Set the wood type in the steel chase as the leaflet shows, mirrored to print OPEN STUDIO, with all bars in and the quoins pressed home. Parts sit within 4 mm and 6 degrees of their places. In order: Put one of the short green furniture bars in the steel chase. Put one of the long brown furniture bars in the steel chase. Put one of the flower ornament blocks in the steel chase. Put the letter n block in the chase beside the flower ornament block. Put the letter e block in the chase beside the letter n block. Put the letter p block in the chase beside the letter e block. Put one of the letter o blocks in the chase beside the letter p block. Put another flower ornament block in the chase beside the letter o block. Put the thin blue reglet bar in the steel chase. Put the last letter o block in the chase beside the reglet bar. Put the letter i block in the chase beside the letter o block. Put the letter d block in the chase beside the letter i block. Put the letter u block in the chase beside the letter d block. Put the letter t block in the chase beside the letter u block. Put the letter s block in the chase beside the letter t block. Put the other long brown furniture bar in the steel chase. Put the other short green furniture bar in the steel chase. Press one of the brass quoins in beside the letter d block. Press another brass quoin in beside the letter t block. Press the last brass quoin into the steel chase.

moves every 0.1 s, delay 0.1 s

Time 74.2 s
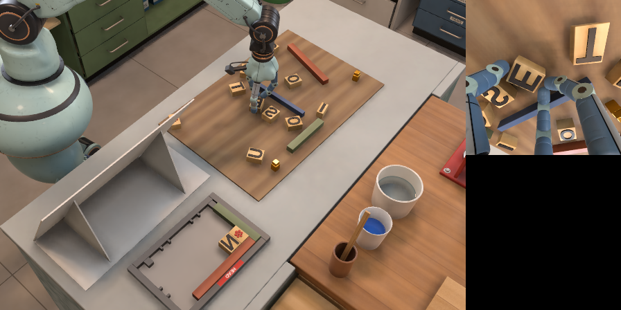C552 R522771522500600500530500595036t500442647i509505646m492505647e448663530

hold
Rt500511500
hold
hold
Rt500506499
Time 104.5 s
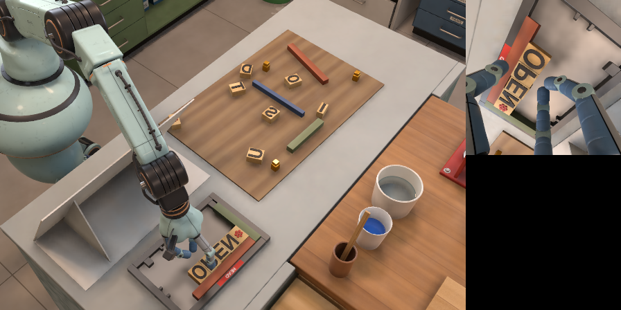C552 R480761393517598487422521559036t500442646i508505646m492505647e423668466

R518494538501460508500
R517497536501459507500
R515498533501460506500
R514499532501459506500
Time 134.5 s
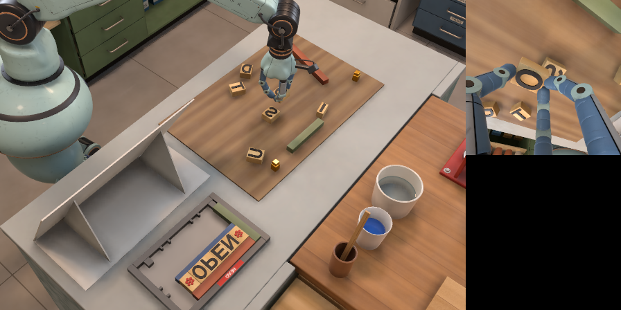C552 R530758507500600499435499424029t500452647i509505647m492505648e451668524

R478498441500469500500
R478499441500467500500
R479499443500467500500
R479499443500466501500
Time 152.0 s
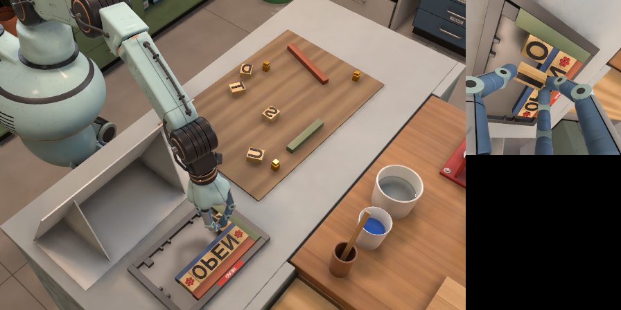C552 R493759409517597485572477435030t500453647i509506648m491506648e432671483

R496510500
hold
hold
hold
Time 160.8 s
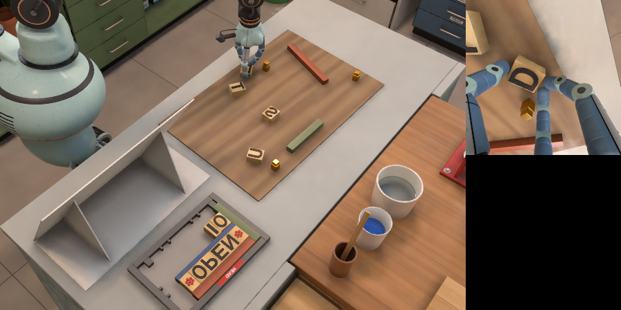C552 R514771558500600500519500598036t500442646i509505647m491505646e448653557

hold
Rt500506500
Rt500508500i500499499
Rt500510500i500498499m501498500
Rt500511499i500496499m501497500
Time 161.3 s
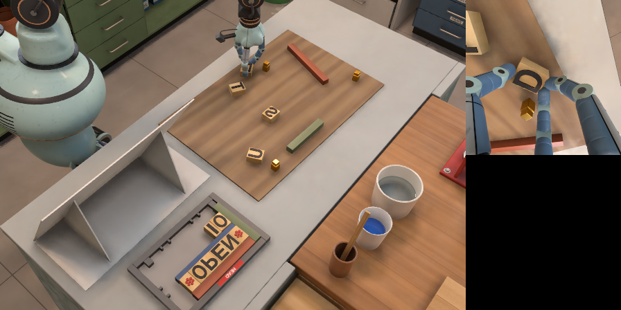C552 R514771558500600500519500598031t500451647i509506647m491506647e448653557

Rt500511499i499494499m501495500
Rt500511498i499492498m501493499
hold
hold
R499482490500502500500
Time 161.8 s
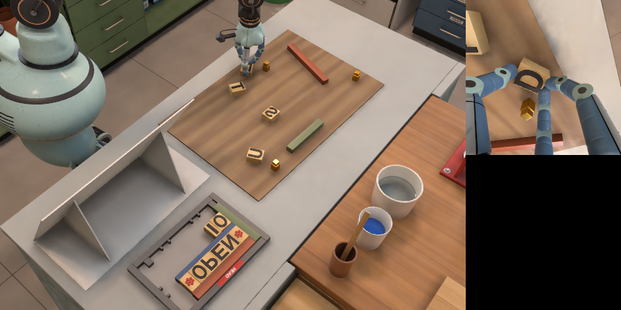C552 R514771558500600500519500598030t500453647i509506647m492506648e448653557

R498465478501504500500
R497469462501509500500
R496483447501514500500
R496492439502519500500
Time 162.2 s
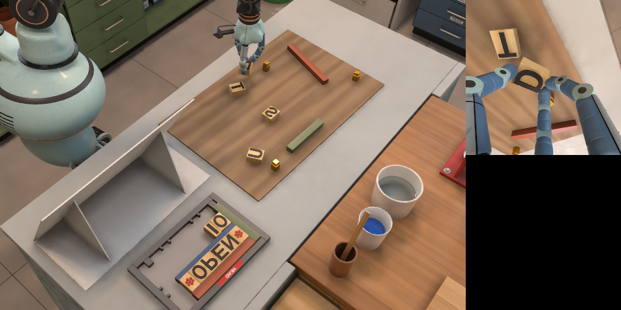C552 R513760545500600501529499596030t500453647i509506647m492506648e444647553

R496496438502521499500
R496498439502523499500
R495499439502525498500
R495500440501526498500
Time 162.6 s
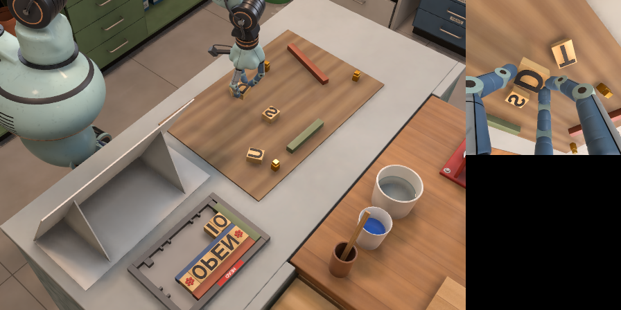C552 R512758518503600505559495581030t500453647i509506647m492506648e443646539

R495500439501527498500
R495500439501529498500
R494501438501530497500
R494500440501529497500
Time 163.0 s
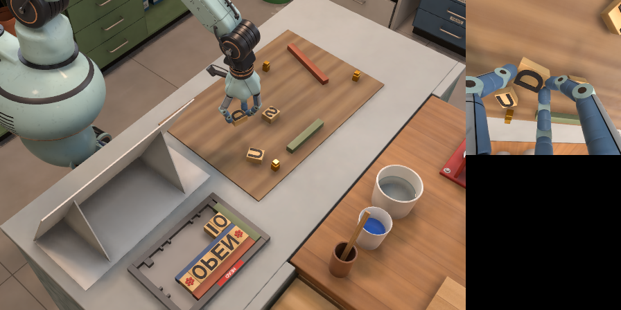C552 R510758491508600505587491549030t500453647i509506647m492506648e442648525

R493500440501530497500
R493500440500530497500
R492500440499529497500
R490500439499529497500
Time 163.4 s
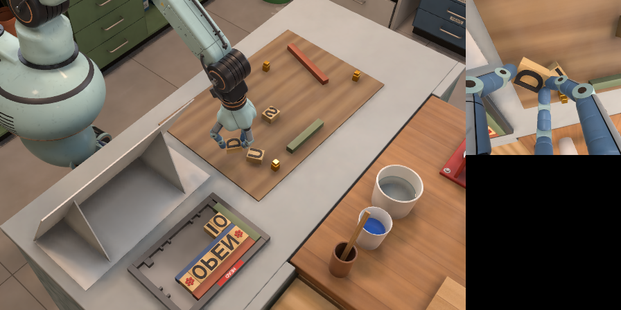C552 R507758465514599502599486506030t500453647i509506647m492506648e440652511

R488500440499528496500
R485499441498527497500
R483499443498525497500
R480499443498523497500
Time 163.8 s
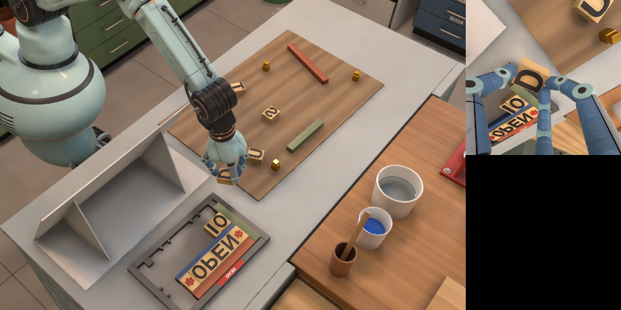C552 R502758438517598494592482465030t500453647i509506647m492506648e437658499

R478500445498521498500
R476501446498519499500
R476505449498515499500
R482512461499509499500
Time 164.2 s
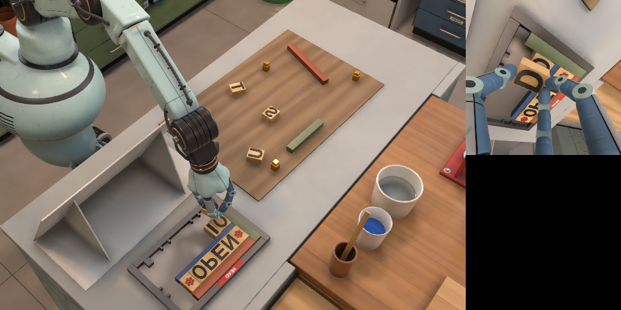C552 R492758413517598487577479440030t500453647i509506647m492506648e432665487

R488516475499505499500
R495511489
R499503498
hold
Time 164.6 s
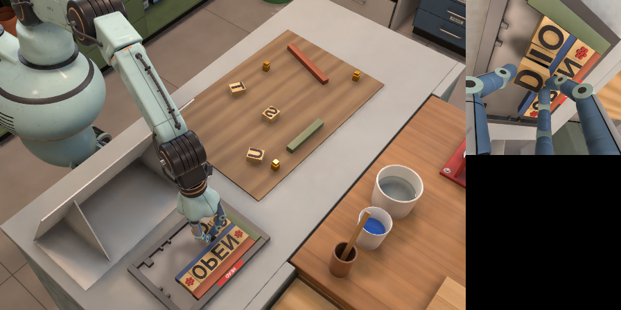C552 R488763404517597485572478435030t500453647i509506647m492506648e430673480

hold
R500505499499500500500
R499511498499501500500
R499514499
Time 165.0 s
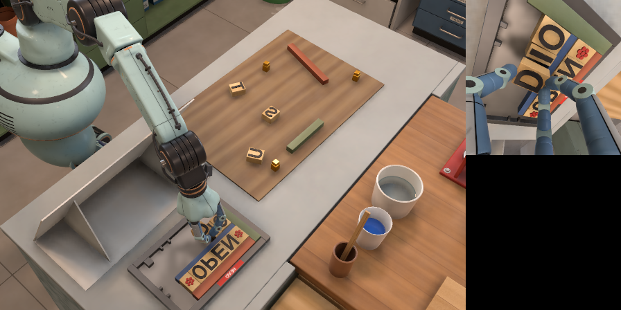C552 R488765404517597484572477435030t500453647i509506647m492506648e430673480

R500513500
R501508501
R502504501
R503502500
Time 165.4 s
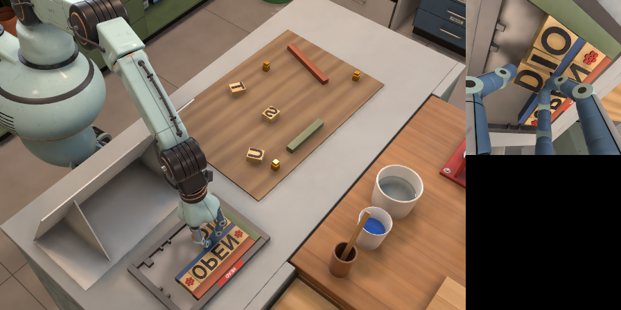C552 R488769404517597484572477434030t500453647i509506647m492506648e431675479

R503501499
hold
R501500500
hold
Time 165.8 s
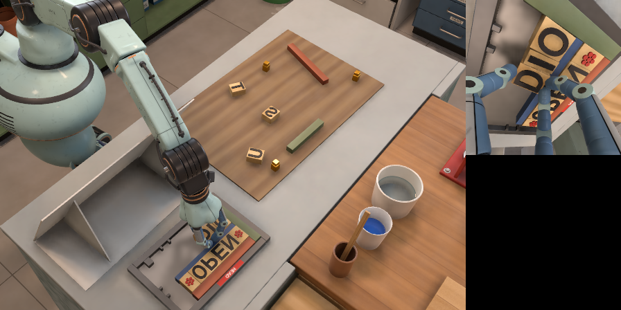C552 R489769403517597484572477434030t500453647i509506647m492506648e431677479

hold
hold
Rt500488500i499498500m499498499
Rt500478498i499497499m499497497
Rt500471496i498497498m498497497
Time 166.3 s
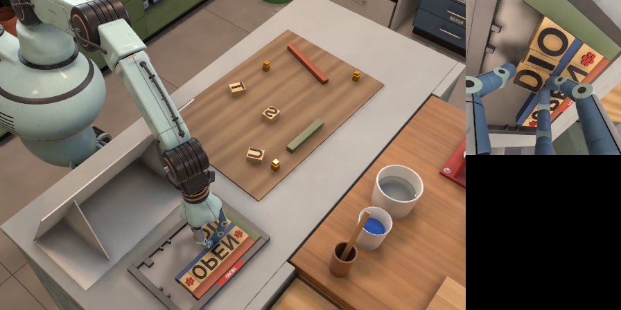C552 R489769403517597484572477434032t500448647i509505647m492505647e431677479

Rt500486498i499499499m499499498
Rt500505501i500501500m500501501
Rt500513502
Rt500512502
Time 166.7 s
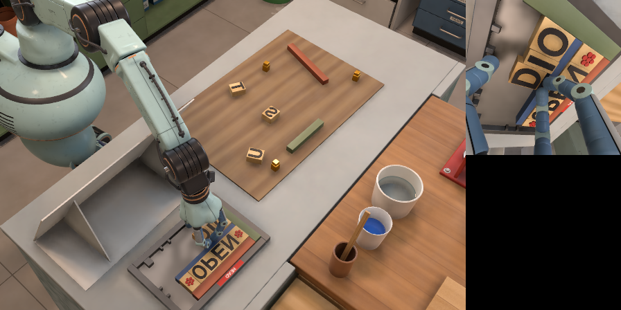C552 R489769403517597484572477434041t500433646i508504646m491504645e431677479

Rm501501501
hold
hold
R501499499
R503497498501500499500
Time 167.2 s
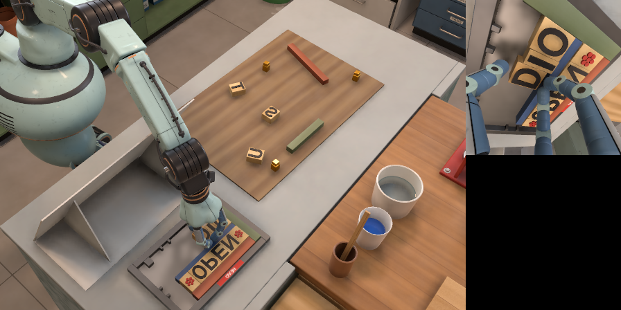C552 R489769403517597484572477434035t500442647i508504646m492505647e431677479

R505498497
R505499495
R503500497
hold
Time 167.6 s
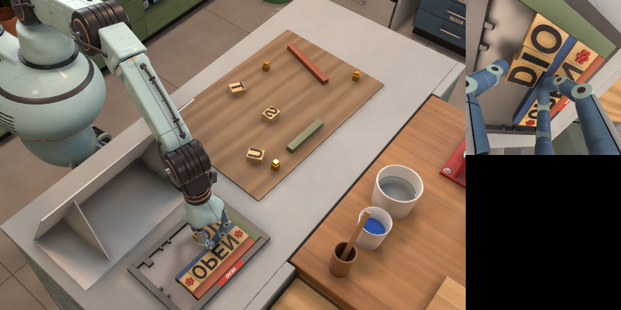C552 R491769402518597485572477434035t500442647i508504646m492505647e431679478

hold
R499498501
R497496502499500501500
R497493502
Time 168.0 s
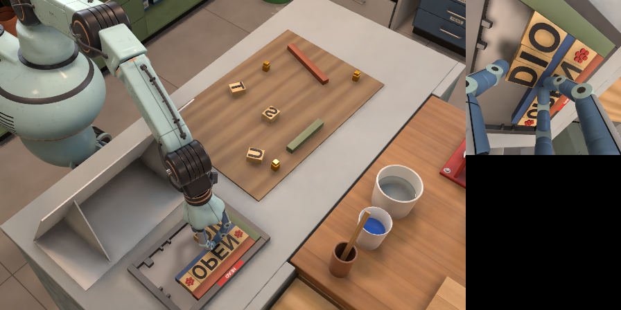C552 R491768402518597485572477434035t500442647i508504646m492505647e431679478

R500488503500501501500
R504479511503508502500
R508473522506518505500
R511479530509529506500
